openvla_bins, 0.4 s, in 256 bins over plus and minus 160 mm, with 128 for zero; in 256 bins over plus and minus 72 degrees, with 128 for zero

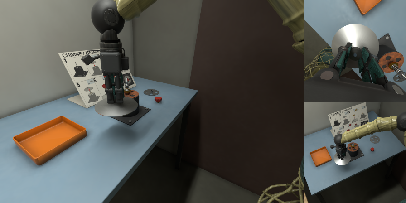R -126 -20 485, -3 89 45, -11 -45 88, 30. Camera 375, 3 -89 -45

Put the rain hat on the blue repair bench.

125 197 142 127 153 140 44
